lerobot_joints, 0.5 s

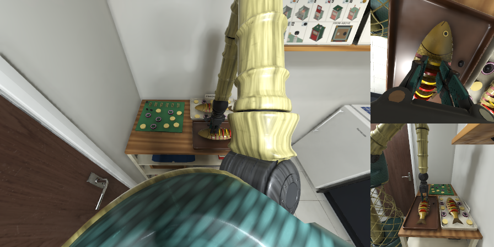R joints 138 33 -32 130 1 2 -94, 389 -547 80, 0 -2 -100, 75 -66 1, 30. Torso joints 826. Base. Head -40 51. Camera 108 -50 789, 49 -41 -77, -65 -76 0
{"j1.pos": 138.3, "j2.pos": 32.8, "j3.pos": -32.3, "j4.pos": 130.2, "j5.pos": 0.6, "j6.pos": 1.8, "j7.pos": -94.4, "grip.pos": 27, "t1.pos": 826.1, "forward.pos": 0.0, "left.pos": 0.0, "turn_left.pos": 0.0, "pan.pos": -40.3, "tilt.pos": 50.5}

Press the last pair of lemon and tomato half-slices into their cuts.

{"j1.pos": 138.1, "j2.pos": 32.3, "j3.pos": -32.3, "j4.pos": 130.1, "j5.pos": 0.8, "j6.pos": 1.5, "j7.pos": -94.1, "grip.pos": 50, "t1.pos": 825.9, "forward.pos": 0.0, "left.pos": 0.0, "turn_left.pos": 0.0, "pan.pos": -40.2, "tilt.pos": 50.5}
